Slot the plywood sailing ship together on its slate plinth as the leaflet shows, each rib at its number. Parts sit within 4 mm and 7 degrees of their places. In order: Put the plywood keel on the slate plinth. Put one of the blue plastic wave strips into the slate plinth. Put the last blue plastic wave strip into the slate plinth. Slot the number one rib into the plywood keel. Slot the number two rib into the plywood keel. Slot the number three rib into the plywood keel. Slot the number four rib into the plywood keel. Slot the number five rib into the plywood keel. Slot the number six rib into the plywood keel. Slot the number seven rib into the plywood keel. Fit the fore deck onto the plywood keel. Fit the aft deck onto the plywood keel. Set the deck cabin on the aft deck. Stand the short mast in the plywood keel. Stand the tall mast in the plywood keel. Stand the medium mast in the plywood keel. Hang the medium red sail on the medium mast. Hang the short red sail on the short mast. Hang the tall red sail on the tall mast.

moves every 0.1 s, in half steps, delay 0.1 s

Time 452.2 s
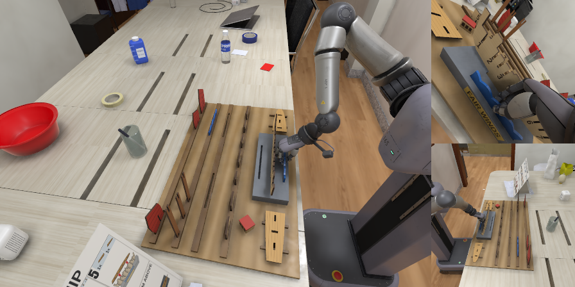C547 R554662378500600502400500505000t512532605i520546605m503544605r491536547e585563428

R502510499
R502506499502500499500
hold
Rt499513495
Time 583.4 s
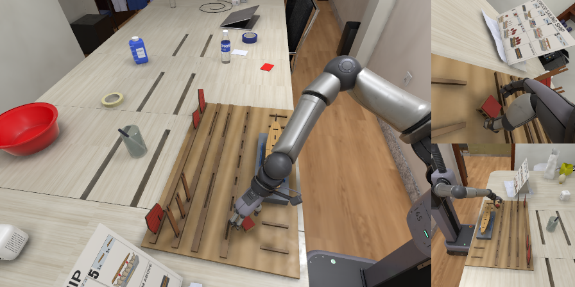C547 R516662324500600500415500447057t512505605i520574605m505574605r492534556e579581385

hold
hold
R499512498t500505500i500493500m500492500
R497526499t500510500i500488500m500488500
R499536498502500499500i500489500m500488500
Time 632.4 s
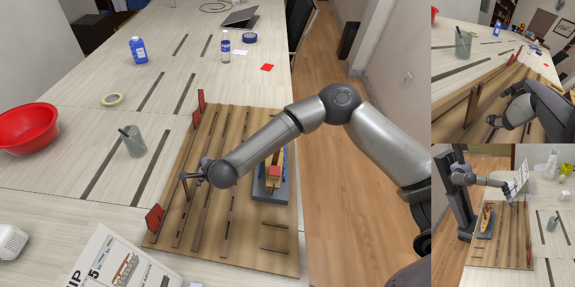C547 R479649352458591504508499600027t513512605i513567606m506536562r492534555e561578347

R483522464500514500500
R489514479
R495506487e491512495
hold
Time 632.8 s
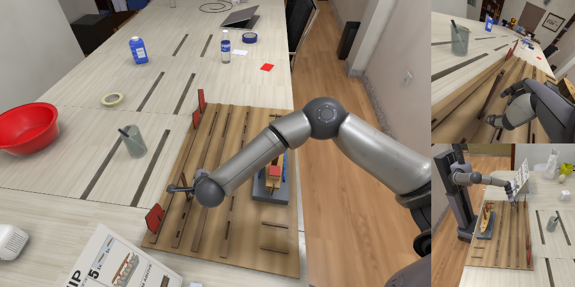C547 R476653346459591508518499598027t513512605i513567606m506536562r492534555e553581341

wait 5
R502498499
hold
R502498499
R502498499
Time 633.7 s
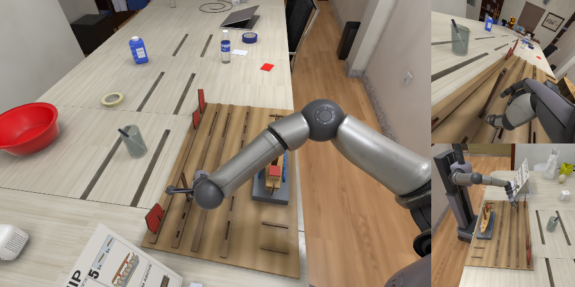C547 R475653345459591508518499598027t513512605i513567606m506536562r492534555e553582341

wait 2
R491506499t500507500i500495500
R481512501498502501500
R475518502i500494500
R475516502t500505500i500494500
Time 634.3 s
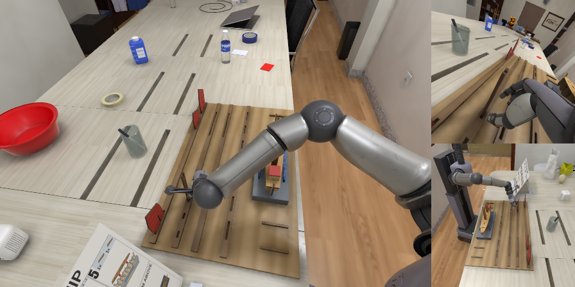C547 R474654346459591508519500598021t513516605i513563606m506536562r492534555e552583341

Rt500505500i500494500
Ri500494500
Rt500505500i500494500
Rt500505500i500493500
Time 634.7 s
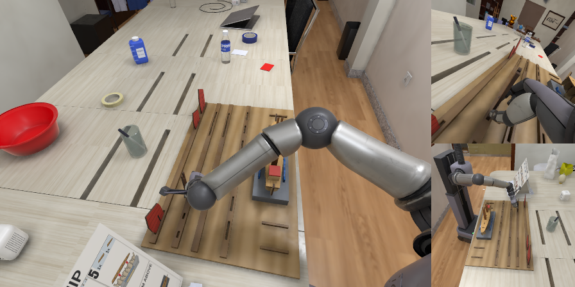C547 R471657346459591508519500598012t513521605i513557606m506536562r492534555e550586339

Rt500505500i501493500
hold
Rt500505498i501494498
Rt501509497i501491496m500500498r500500498
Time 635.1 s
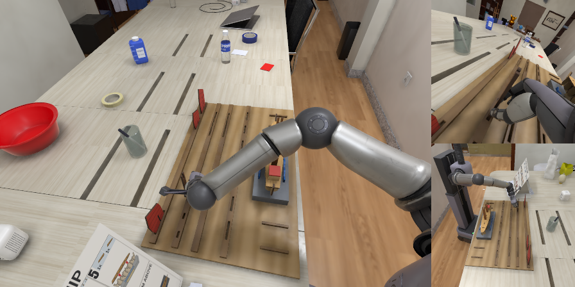C547 R471657346459591508519500598007t513524605i513552606m506536562r492534555e550586339

Rt501511496i501490496m500500497
Rt501512497i502489497r500500497
R499488498m500500497
R499470498500498500500m500500497r500500498
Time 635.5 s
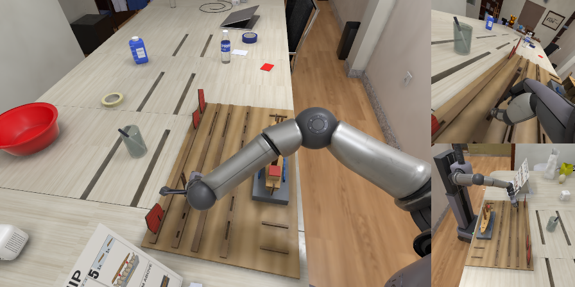C547 R471657346459591508519500598006t513525604i513551606m506536560r492534553e550586339

R502444499501494502500i501489496r500500498
R505416502501486502500m500500497r500500498e533456521
R517404510500476500500
R530404520500468500500m500500497r500500498
